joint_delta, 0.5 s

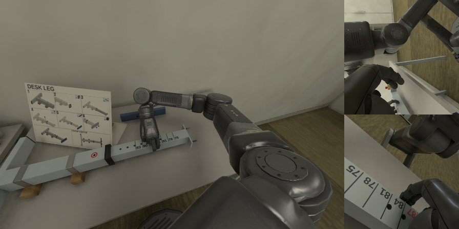R joints 68 41 -71 91 108 -105 -110, 382 -191 73, 1 4 -100, -94 33 1, 43, tips 15 19 124, 23 77 125, 7 77 126, -10 43 56, -22 42 51. L joints -49 60 60 111 -46 104 31, 217 391 173, 49 -57 -66, 77 64 1, 81, tips 15 2 124, 23 -94 125, 6 -95 125, -10 -41 66, -22 -40 59. Torso joints 285. Base. Head -37 42. Camera 80 -50 578, 55 -45 -70, -61 -79 3

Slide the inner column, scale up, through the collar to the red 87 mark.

R522407488436495510530485t504540485i498477494m498478492r500500500l500500500 L500500499500499500499501t500501500i500499500m500499500r500500500l500500499 B500500500
